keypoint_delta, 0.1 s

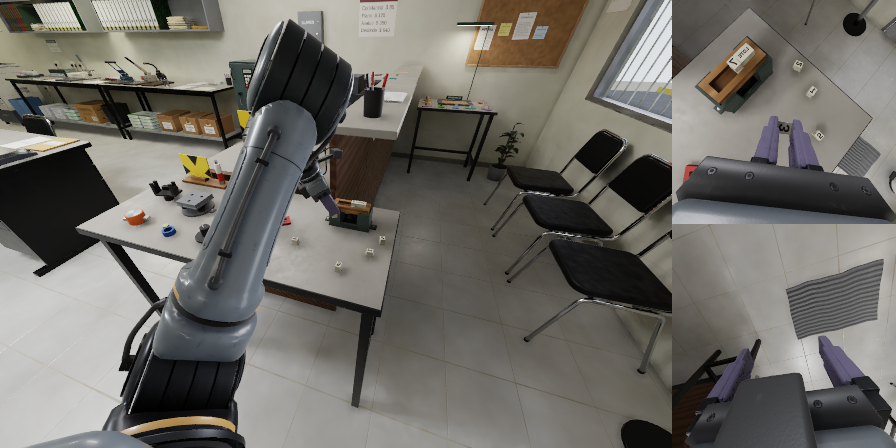R 284 686 26, -1 100 1, -39 1 -92, 94. L -10 390 590, 45 89 11, 24 0 -97, 19. Base. Head 77 37. Camera 1393, 0 61 80, 100 0 0

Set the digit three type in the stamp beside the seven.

R500500500500500500500500500 L518502564496499494514499459 B500500500
